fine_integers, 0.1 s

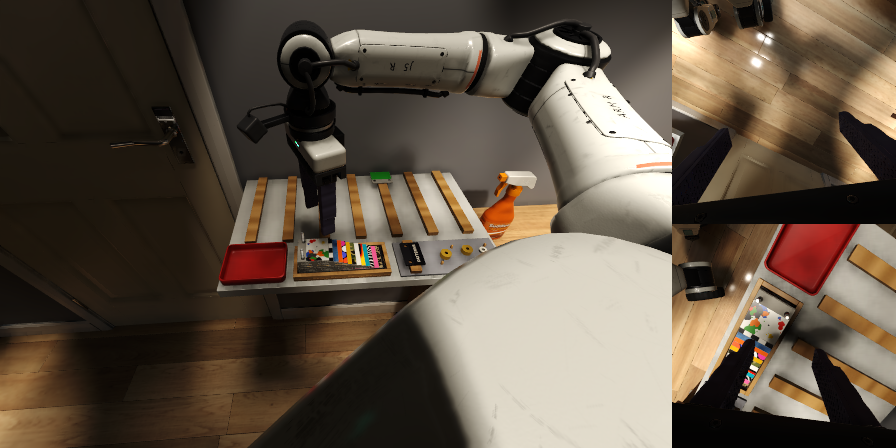R 427 -263 110, 0 -2 -100, 96 -26 0, 68. L 405 246 254, 0 0 -100, 0 100 0, 128. Base. Head -40 46. Camera 131 -52 455, 53 -45 -72, -65 -76 0
42677,-26285,10954,24844,18990,-241,6844,40525,24552,25399,-16,31414,-17,12800,0,0,0,-7056,8011

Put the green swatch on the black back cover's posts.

44264,-31952,10854,22242,21778,-447,6844,40529,24536,25443,-10,31413,-2,12800,2,-1,0,-7054,8013
